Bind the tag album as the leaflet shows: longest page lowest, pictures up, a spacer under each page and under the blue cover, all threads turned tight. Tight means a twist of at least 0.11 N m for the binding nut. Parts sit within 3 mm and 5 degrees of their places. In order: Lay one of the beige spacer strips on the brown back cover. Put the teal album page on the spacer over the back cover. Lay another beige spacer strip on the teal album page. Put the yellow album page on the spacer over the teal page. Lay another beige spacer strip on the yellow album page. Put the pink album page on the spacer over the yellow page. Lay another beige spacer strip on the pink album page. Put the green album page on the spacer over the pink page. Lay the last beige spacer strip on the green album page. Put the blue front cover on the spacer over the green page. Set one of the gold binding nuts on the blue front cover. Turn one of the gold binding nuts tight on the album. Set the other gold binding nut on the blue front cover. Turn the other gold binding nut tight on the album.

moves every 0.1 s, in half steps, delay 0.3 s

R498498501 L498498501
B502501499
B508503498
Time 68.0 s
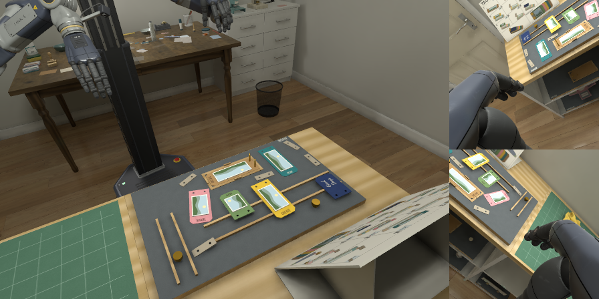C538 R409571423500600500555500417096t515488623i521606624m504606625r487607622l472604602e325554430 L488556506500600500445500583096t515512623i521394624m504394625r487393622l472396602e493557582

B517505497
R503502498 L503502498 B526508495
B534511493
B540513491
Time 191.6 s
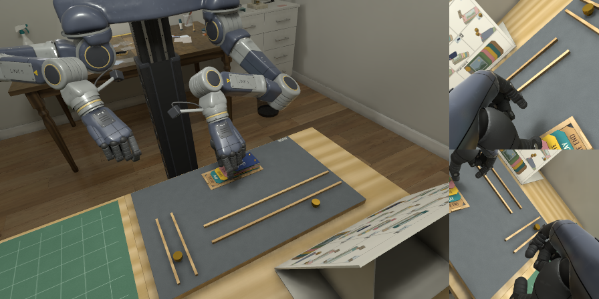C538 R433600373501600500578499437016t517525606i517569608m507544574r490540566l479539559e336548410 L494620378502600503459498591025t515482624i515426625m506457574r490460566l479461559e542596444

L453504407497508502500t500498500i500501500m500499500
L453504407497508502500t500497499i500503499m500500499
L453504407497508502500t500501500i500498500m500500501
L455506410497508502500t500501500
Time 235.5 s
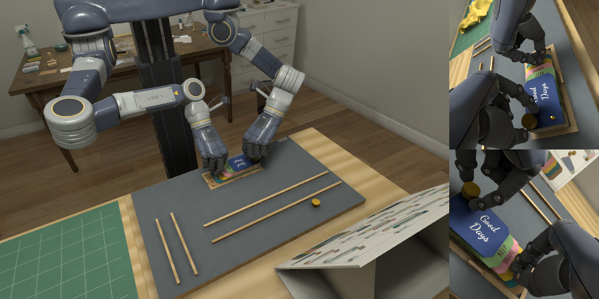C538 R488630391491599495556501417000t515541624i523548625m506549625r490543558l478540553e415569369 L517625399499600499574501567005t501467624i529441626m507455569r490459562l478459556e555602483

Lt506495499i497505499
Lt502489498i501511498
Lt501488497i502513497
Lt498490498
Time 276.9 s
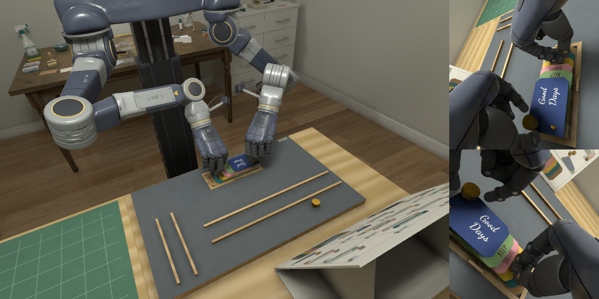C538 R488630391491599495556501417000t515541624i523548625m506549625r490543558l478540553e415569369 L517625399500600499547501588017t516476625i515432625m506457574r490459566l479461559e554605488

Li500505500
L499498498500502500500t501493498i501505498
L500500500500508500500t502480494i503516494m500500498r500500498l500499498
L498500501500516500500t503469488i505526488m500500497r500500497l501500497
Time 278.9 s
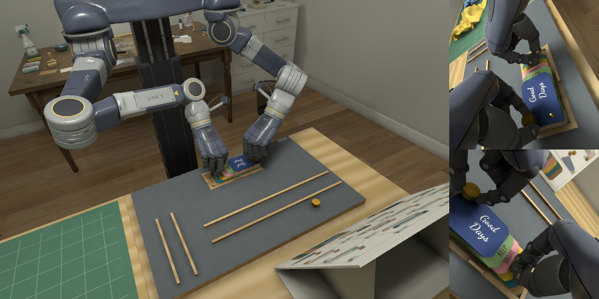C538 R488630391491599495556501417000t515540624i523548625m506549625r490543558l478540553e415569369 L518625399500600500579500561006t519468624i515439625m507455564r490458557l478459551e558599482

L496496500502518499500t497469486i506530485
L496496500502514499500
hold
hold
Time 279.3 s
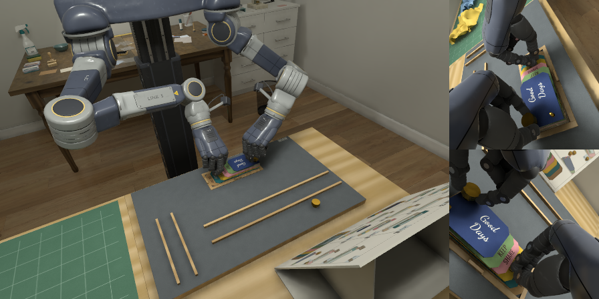C538 R488630391491599495556501417000t515541624i523548625m506549625r490543558l478540553e415569369 L517625399500600500582500557006t519468624i515439625m507454563r490457556l478458551e558599482

L497494502498510501500t496469486
L495494503498520501500
hold
hold
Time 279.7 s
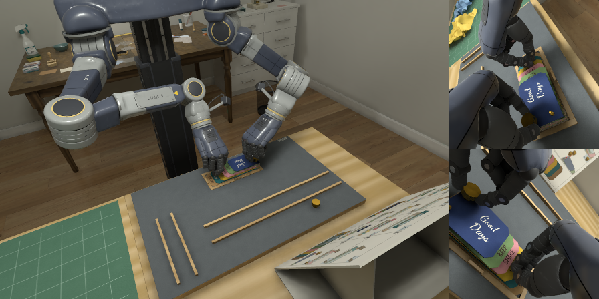C538 R488630391491599495556501417000t515540624i523548625m506549625r490543558l478540553e415569369 L517625399500600500585500553006t519468624i515439625m507454563r490457556l478458551e558598480

L496496500500502500500
hold
L496496500500502500500
L497496499501510502500t496469486
L497496499501518502500
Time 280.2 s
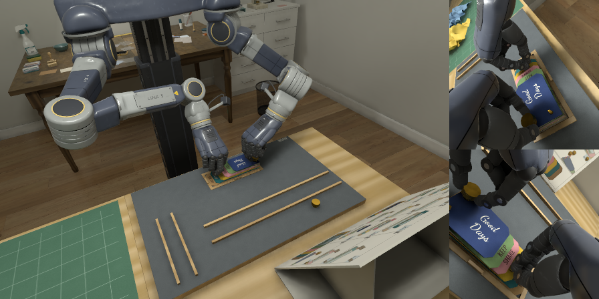C538 R488629391491599495556501417000t515540624i523548625m506549625r490543558l478540553e415569369 L517625399500600500589500546006t518468624i515439625m507454563r490457556l478458551e559597479

L497496499502514499500
hold
L497496499500502500500
hold
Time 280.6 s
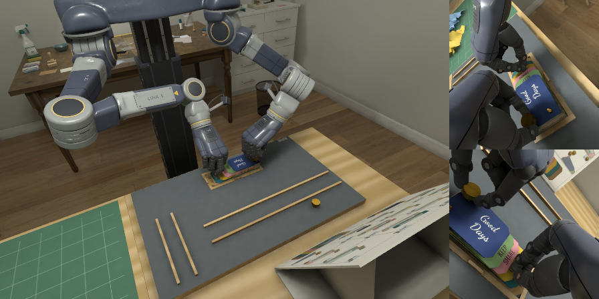C538 R488629391491599495556501417000t515540624i523548625m506549625r490543558l478540553e415569369 L517625399499600500592501539006t517468624i515439625m507454563r490457556l478458551e559596477

hold
L498496501499510498500
L498496501499516498500t495469486
L497496499499512498500
Le506492494
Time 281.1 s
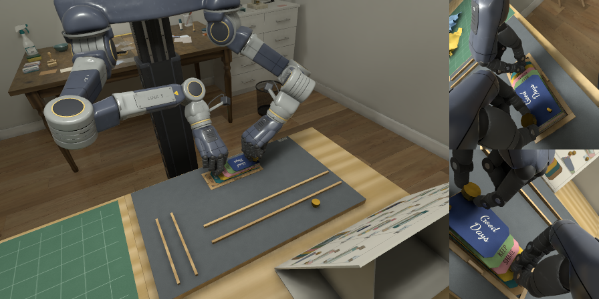C538 R488629391491599495556501417000t515540624i523548625m506549625r490543558l478540553e415569369 L517625399500600501593500537006t517468624i515439625m507454563r490457556l478458551e559596476

hold
hold
L497498499501510502500
L499498498501518502500
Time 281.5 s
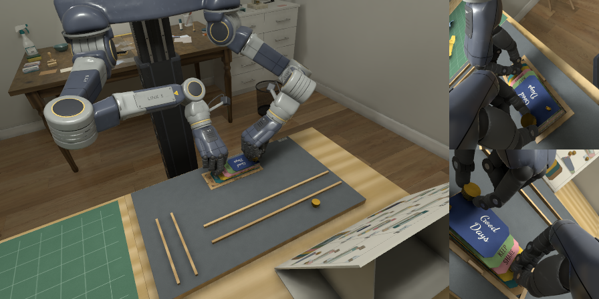C538 R488629391491599495556501417000t515540624i523548625m506549625r490543558l478540553e415569369 L517625399501600500595500530006t516468624i515439625m507454563r490457556l478458551e560595475

L497496499500514500500
L497496499
hold
hold
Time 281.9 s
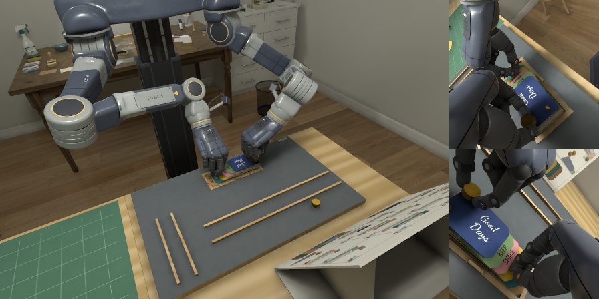C538 R488630391491599495556501417000t515540624i523548625m506549625r490543558l478540553e415569369 L517625399500600500597500524006t516468624i515439625m507454563r490457556l478458551e560594473

L497496499500512500500
L497496499498520501500
L499496498498514501500i506531484
L497496499500506500500
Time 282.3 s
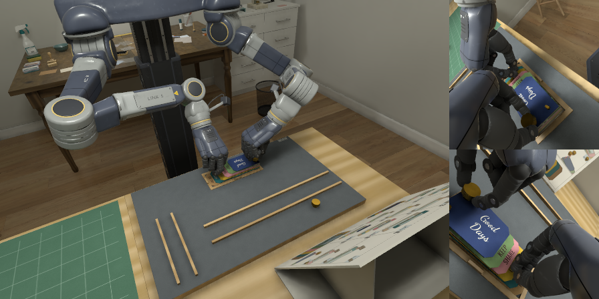C538 R488630391491599495556501417000t515540624i523548625m506549625r490543558l478540553e415569369 L517625399500600500598500521006t516468624i515439625m507454563r490457556l478458551e560594472

hold
hold
L497496499499510498500
L497496499501518497500
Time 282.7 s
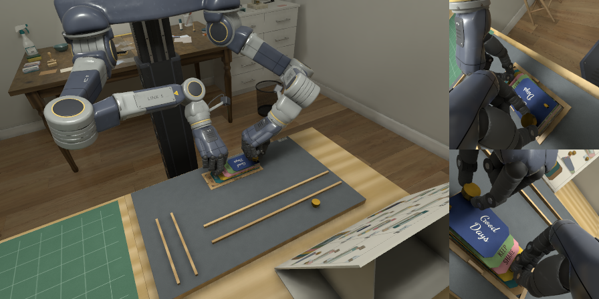C538 R488629391491599495556501417000t515540624i523548625m506549625r490543558l478540553e415569369 L517625399499600500599501512006t516468624i516439625m507454563r490457556l478458551e560593470

L499496498502514499500
hold
hold
L498498501497510499500
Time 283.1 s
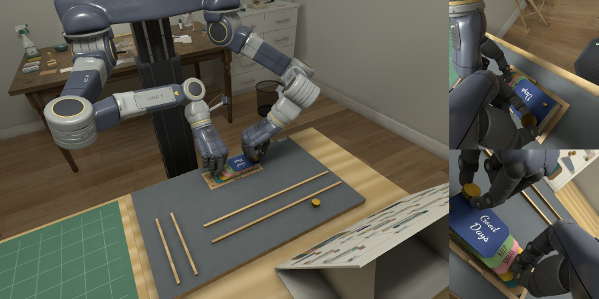C538 R488629391491599495556501417000t515540624i523548625m506549625r490543558l478540553e415569369 L517625399500600500600500505006t516468624i516439625m507454563r490457556l478458551e560592468

L498498501497518499500
Lt495469486
hold
L498496501500502500500
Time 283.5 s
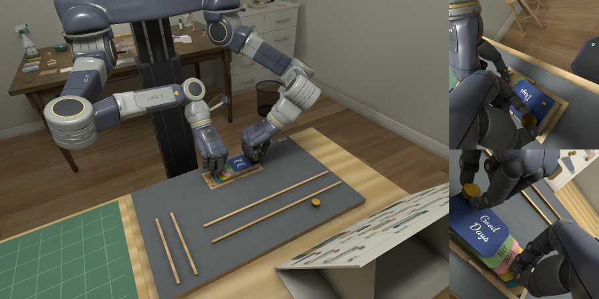C538 R488630391491599495556501417000t515540624i523548625m506549625r490543558l478540553e415569369 L517625399500600499600500499006t516468624i516439625m507454563r490457556l478458551e560591467

hold
Lt497477491i505525489
Lt499492498i502509498
Lt500501500i500499500
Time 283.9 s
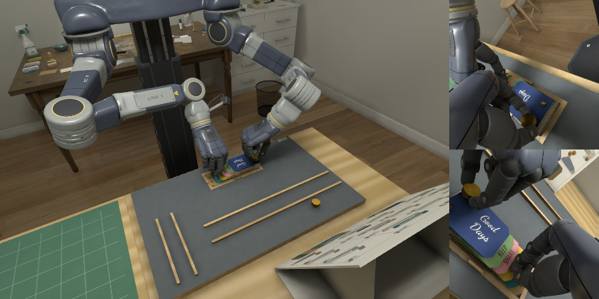C538 R488629391491599495556501417000t515540624i523548625m506549625r490543558l478540553e415569369 L517625399500600499600500496006t515468624i516439625m507454563r490457556l478458551e560591466

Lt500502500i500498500
Lt500502500i500497500
Lt500503500i500496500
Lt500505500i500495500m500502504r500501502l501502502
Lm500501504r500502506l500501503
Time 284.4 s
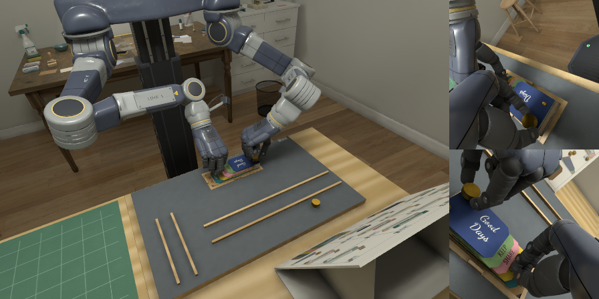C538 R488630391491599495556501417000t515541624i523548625m506549625r490543558l478540553e415569369 L517625399500600499600500495010t515471625i515437625m507454563r490457556l478458551e560591466

Lt500502500m500502507r500502506l501502505
L500500500m500501507r500500502l500501503
Lm500500506r500500502
Lr500500502l500500502
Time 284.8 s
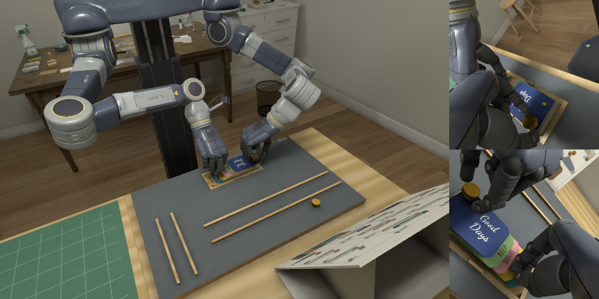C538 R488630391491599495556501417000t515541624i523548625m506549625r490543558l478540553e415569369 L517625399500600499600500495017t515475625i515432625m507456566r490459559l478459553e560591466

L498500501500494500500m499499502r500500503e504496502
L500500500501468502500r500500502e503506526
L500500500503442501500m500500501r500500502l500500502
L500500500500428500500
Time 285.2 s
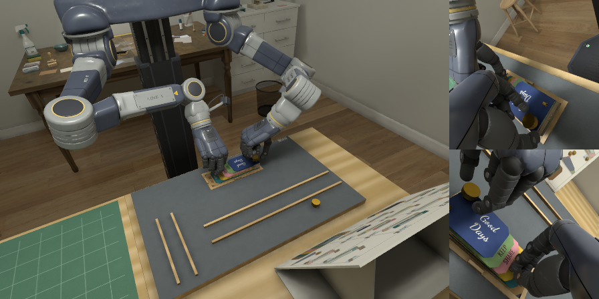C538 R488630391491599495556501417000t515541624i523548625m506549625r490543558l478540553e415569369 L517625399500600499600500495017t515476625i516431625m507457573r490459563l478460556e560591466

L498500501500426500500
L500498500500426500500l501500501e490528554
L500500500500426500500
L500500500500426500500
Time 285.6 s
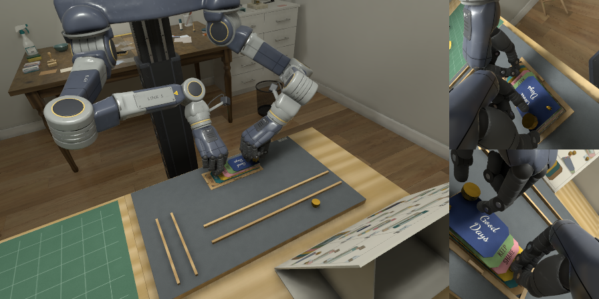C538 R488630391491599495556501417000t515541624i523548625m506549625r490543558l478540553e415569369 L517625399500600500595500532017t515476625i516431625m506456574r490459565l478461559e560595475

L498498501500432500500
L497498499500458500500
hold
L500500500500498500500
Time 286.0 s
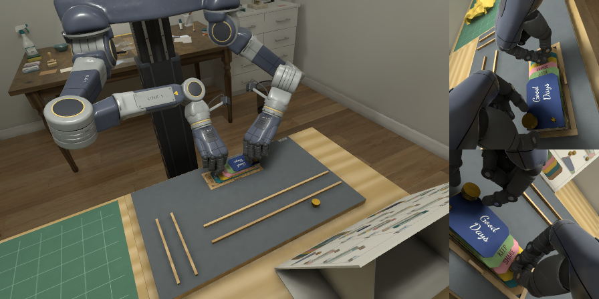C538 R488630391491599495556501417000t515541624i523548625m506549625r490543558l478540553e415569369 L518625399500600500563500578017t515476625i516431625m506456574r490459566l479461560e556601486

hold
Lt500495500i500504500
L498500501499500498500t500494500i500505500
L499502503499498498500t500494500i500505500
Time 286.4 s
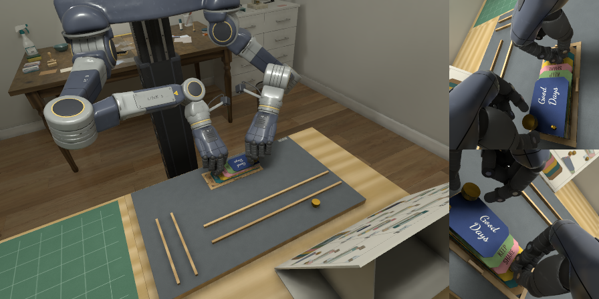C538 R488630391491599495556501417000t515541624i523548625m506549625r490543558l478540553e415569369 L517625398499600500547500588017t515476625i516431625m506456574r490459566l479461560e555603488

Lt500495500i500505500
Lt500500499i500505500
Lt500498499i500502499
Lt501486496i502512496m500500499r500500499l500500499
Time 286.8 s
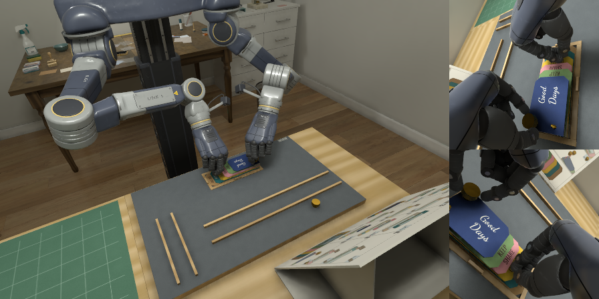C538 R488630391491599495556501417000t515541624i523548625m506549625r490543558l478540553e415569369 L518625399500600500547500589010t515471625i516436626m506456574r490459566l479461560e554604488

L500500500500508500500t502474491i504523491m500500497r500500497l500500497
L498500501500516500500t504467486i506530486
L498500501500526500500m500500497r500500497l501500497e516482491
L498498501500534500500t503471488i505527488m500500497r500500497
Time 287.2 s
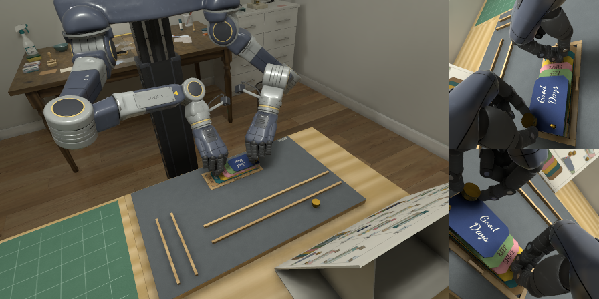C538 R488630391491599495556501417000t515541624i523548625m506549625r490543558l478540553e415569369 L518625399500600500547500588007t515469624i516438625m506456574r490459565l479461559e554604488

L497498502500536500500t501475491i504524490m500500497l501499498
L496498500500534500500t499480493i503520492m500500497r500500497l500500498
L497498502500522500500t499478492i500522491m500500497l500500498
L501498497t502474490i496520490m500500497r500499497l500500498
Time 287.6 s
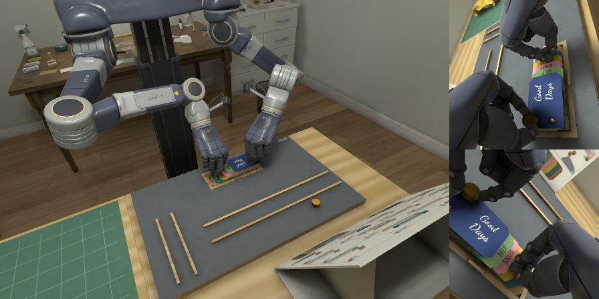C538 R488630391491599495556501417000t515541624i523548625m506549625r490543558l478540553e415569369 L518625399500600500564500577006t518468624i516439625m507456570r490460561l479460556e557601487

Lt506470488i503524489m500500497l500499498
Rl501501499 Lt507467485i505526487m500500497r500499498l500499498
L508498491499498498500m500499498
L512498489499506498500m500499498r499499499l500499499
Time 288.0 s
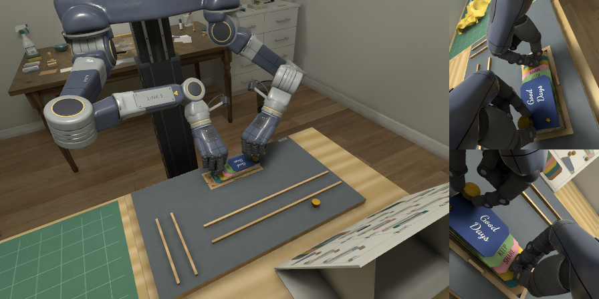C538 R488630391491599495556501417000t515541624i523548625m506549625r490543558l478540553e415569369 L516625400500600500575500567005t513468624i516441624m507456566r490459558l479460553e558599484

Ri499499499 L514498485497512499500t506469486
L514498485496508498500
hold
hold
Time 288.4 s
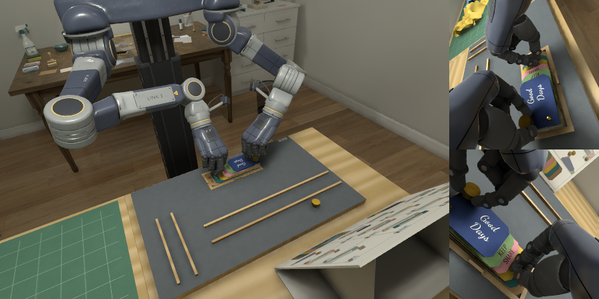C538 R488629391491599495556500417000t515541624i523548625m506549625r490543558l479541552e415569369 L517625400500600501578500563005t515468624i518441625m507455563r490458557l478459551e558599483

L499500498500500500500
hold
Rt501506498 L502500496
hold
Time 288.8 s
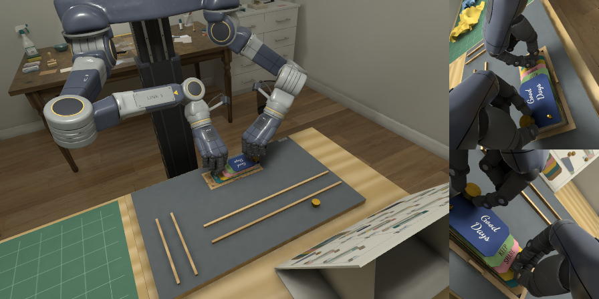C538 R488629391491599495556500417000t514541624i523549625m506549625r490543558l479541552e415569369 L517625399500600500580500560005t517468624i518441625m507455562r490458556l478458551e559598482

L497500499500500500500
hold
hold
L502498496
Lt497481491i503521489r500499499
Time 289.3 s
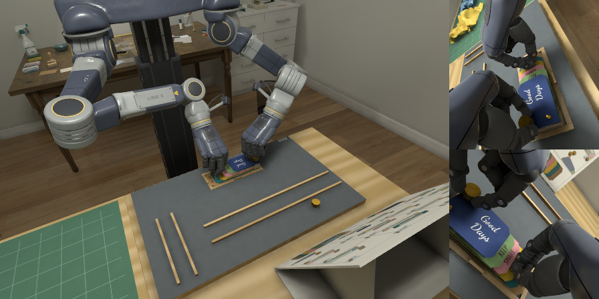C538 R488630391491599495556501417000t514541624i523549624m506549625r490543558l479541552e415569369 L517625400499600501581500559004t516468624i517441625m507455562r490458556l478458551e559598482

Lt497483491
Lt497486493i503518491m500500501r500499500
Lt495499498i500505497m500502503r500500503l500500502
Lt493516502i498489502m500500506r500502508l501502506
Lt493522504i497482504m499500510r500502505l501502505
Lt493522504i498481504m499500508r500501503l500501503
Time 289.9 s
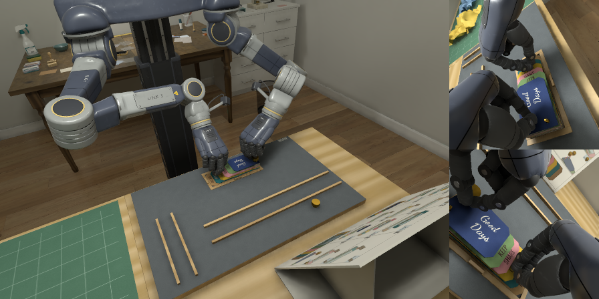C538 R488630391491599495556501417000t515541624i523549625m506549625r490543558l479541552e415569369 L515625400499600501581500558000t523455620i517447623m507455563r490457556l478458551e558599482

Lt493516502i499490501r500500502l500500502
Lt498504501i500497500m500500502
Lt500499501r500500502l500500502
Lt501496500i500501500r500500502
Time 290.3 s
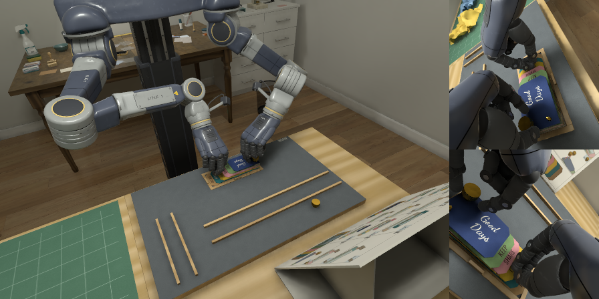C538 R488630391491599495556501417000t514541624i523549624m506549625r490543558l479541552e415569369 L516625400499600501581500559016t517474623i515431626m506456572r490459562l479460556e558598482

hold
L502500496498484497500r500501501
L513500486498460497500t500499500l501501501
L514498485497446499500
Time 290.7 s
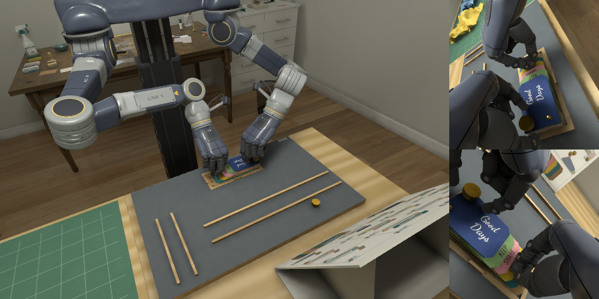C538 R488630391491599495556501417000t514541624i523548624m506549625r490543558l479541552e415569369 L517625400499600501581500559021t515478624i515428626m506456574r490459565l478460559e558598482

L508498491499442498500
L501498497500452500500
L499498498500476500500
hold
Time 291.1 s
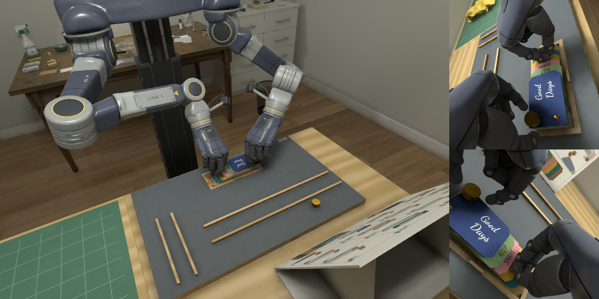C538 R488630391491599495556501417000t514541624i523548624m506549625r490543558l479541552e415569369 L519625397501600500563500577019t515476624i515428626m506456574r490460566l479461560e557601485

L498500501
hold
L496500505t500496500i500506500
L490500510498502501500e501500509
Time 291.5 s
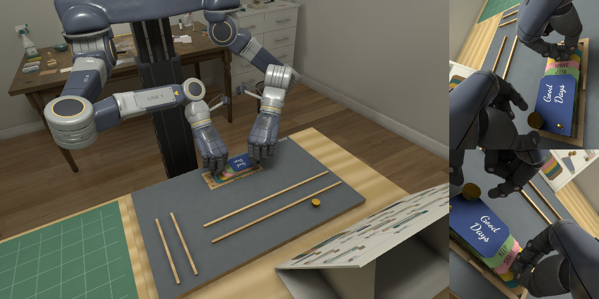C538 R488630391491599495556501417000t514541624i523549624m506549625r490543558l479541552e415569369 L519625397501600500545500589019t515476624i515428626m506456574r490460566l479461560e555603487

L488500511498504501500t500496500i500507500
Lt500497500i500506500
L497500502t499497500i500506500
L498500501t500496500i501506500
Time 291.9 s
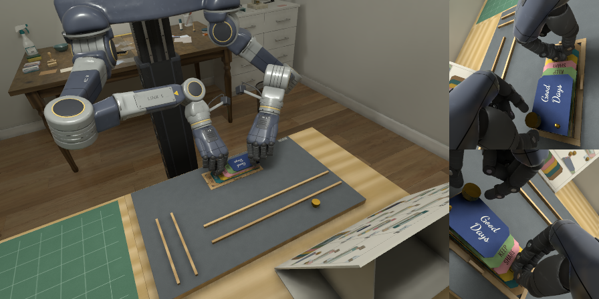C538 R488630391491599495556501417000t514541624i523549624m506549625r490543558l479541552e415569369 L518625398501600499546500589014t515473624i515432626m506456574r490460566l479461560e555603488

L498500501501504502500t500497499i501506498
L498500501500510500500t502485495i503518493m500500498r500499498l500499498
L498500501500520500500t503474490i505529486m500500497r500500497l501500497
L498498501500530500500t504469487i507532483m500500497r500500497l501500497
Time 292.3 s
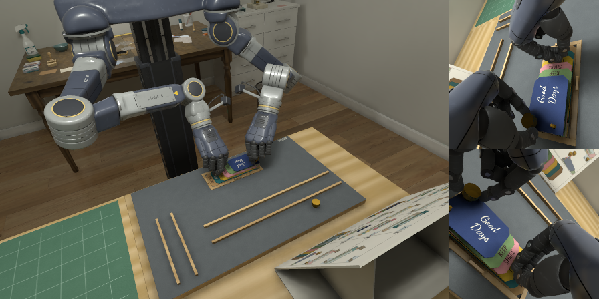C538 R488630391491599495556501417000t514541624i523549624m506549625r490543558l479541552e415569369 L518625399500600499547501588009t515471624i515438627m506456574r490460566l479461560e555603488

L497498502500534500500i506532484m500500497r500500497l501500497
R494512501 L497498502500536500500t502470487m500500497r500500497
L497498502500530500500m500500497r500500497l500500498
L497498502500516500500t500470487i507532484m500500497r500500497l500500498
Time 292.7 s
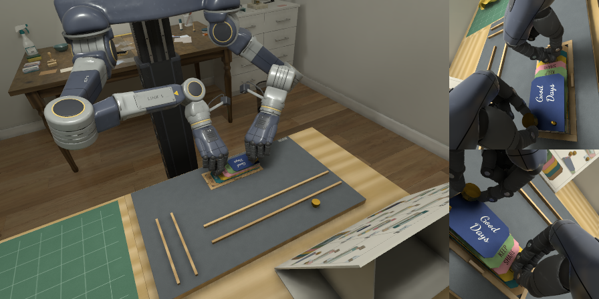C538 R488630391491599495556501417000t514541624i523548624m506549625r490543558l479541552e415569369 L518625399500600499559501581007t517469624i516440626m506456572r490460563l479461557e556602487

hold
Lt498471488m500500497r500499497l500499498
hold
L497498502502504499500m500500497
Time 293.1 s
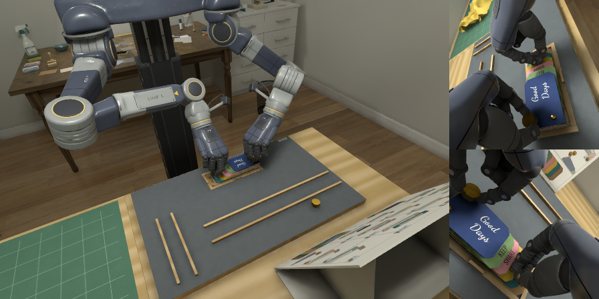C538 R488630391491599495556501417000t514541624i523548624m506549625r490543558l479541552e415569369 L518625399500600499574501567006t519469624i516440626m506456568r490460560l479461554e558600484

L497498502503514501500m500500497r500499499l500499499
L497496502503516501500
L497496502502510499500
Lt497470487r499499499l500499499
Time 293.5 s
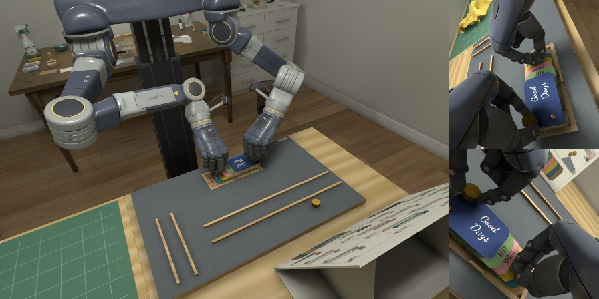C538 R488630391491599495556501417000t514541624i523548624m506549625r490543558l479541552e415569369 L518625399500600499574501567006t519469624i515440626m506455566r490459557l479460552e558599484

hold
hold
L498498504500510500500
L498496504498518501500e507488492
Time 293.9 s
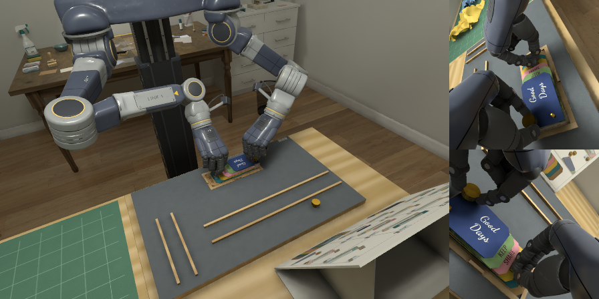C538 R488630391491599495556501417000t514541624i523548624m506549625r490543558l479541552e415569369 L517625399500600500580500560006t519469624i515440626m506455563r490458556l478458551e559598482

Lt496471487i506533483r500499500
L498498504500504500500
hold
hold
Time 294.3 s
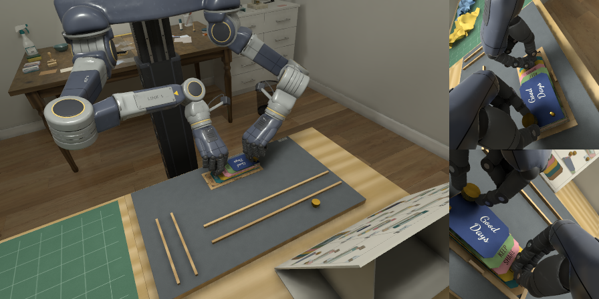C538 R488630391491599495556501417000t514541624i523548624m506549625r490543558l479541552e415569369 L517625399500600500584501554006t519469624i515440626m506455563r490458556l478458551e559597481

L498496501502512499500
L498496501503520498500
L498496501502514499500
L499496503500506500500
